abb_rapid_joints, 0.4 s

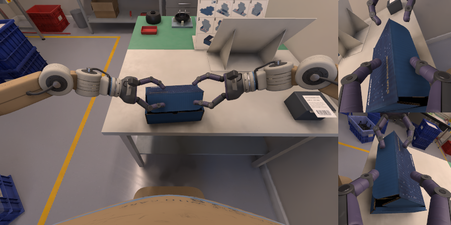R joints 68 50 -73 100 -37 19 129, 446 -99 970, 17 88 -45, 94 0 34, 56, tips 0 -37 146, 0 36 147. L joints 67 40 -77 98 -31 10 126, 451 29 950, 19 -88 -43, -91 0 -41, 51, tips 0 36 147, 0 -32 147. Torso joints 481. Base. Head 0 54. Camera 96 0 1340, 58 0 -82, 0 -100 0
T_ROB_R: MoveAbsJ [68.4,49.6,-73.4,100.3,-36.8,19.0,129.1], vmax, fine, tool0;
T_ROB_R: g_MoveTo 56.4;
T_ROB_R: Set_thumb [0.0,-36.7,146.3];
T_ROB_R: Set_index [0.0,36.3,146.7];
T_ROB_L: MoveAbsJ [66.9,39.5,-77.1,98.4,-30.8,9.5,126.4], vmax, fine, tool0;
T_ROB_L: g_MoveTo 51.2;
T_ROB_L: Set_thumb [0.0,36.1,147.1];
T_ROB_L: Set_index [0.0,-31.7,146.9];
Set_torso [481.1];
Set_base [0.0,0.0,0.0];
Set_head [0.1,54.4];

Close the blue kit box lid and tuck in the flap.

T_ROB_R: MoveAbsJ [75.4,43.9,-80.0,75.7,-51.8,35.9,126.5], vmax, fine, tool0;
T_ROB_R: g_MoveTo 36.3;
T_ROB_R: Set_thumb [0.0,-28.2,146.3];
T_ROB_R: Set_index [0.0,28.3,146.7];
T_ROB_L: MoveAbsJ [66.9,39.4,-77.2,98.2,-30.8,9.5,126.3], vmax, fine, tool0;
T_ROB_L: g_MoveTo 46.4;
T_ROB_L: Set_thumb [0.0,31.6,146.0];
T_ROB_L: Set_index [0.0,-30.8,146.8];
Set_base [-0.2,0.0,0.0];
Set_head [-0.1,54.4];
